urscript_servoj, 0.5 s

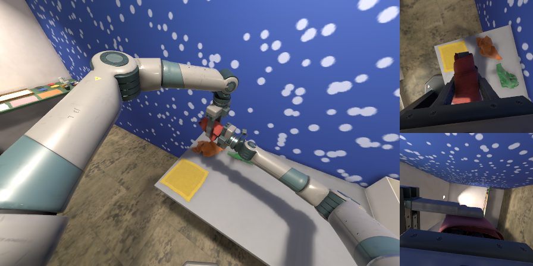R joints 43 33 -57 103 153 0 171, 701 17 451, 57 80 17, 8 15 -98, 10. L joints 106 4 -107 78 101 -84 -54, 662 -31 426, 10 14 -99, 81 -58 0, 58. Torso joints 898. Base. Head 3 40. Camera 142 3 852, 76 4 -65, 5 -100 0
servoj([0.7450, 0.5748, -0.9923, 1.8016, 2.6710, 0.0061, 2.9827]) # right
rq_move(235) # right
servoj([1.8436, 0.0628, -1.8621, 1.3556, 1.7552, -1.4700, -0.9481]) # left
rq_move(140) # left
set_torso([0.898])
set_base([0.000, 0.000, 0.0000])
set_head([0.0519, 0.7008])

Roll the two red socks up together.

servoj([0.7460, 0.5750, -0.9931, 1.8015, 2.6715, 0.0065, 2.9832]) # right
rq_move(236) # right
servoj([1.8422, 0.0643, -1.8599, 1.3562, 1.7559, -1.4696, -0.9484]) # left
rq_move(155) # left
set_base([0.000, 0.000, 0.0002])
set_head([0.0513, 0.7021])
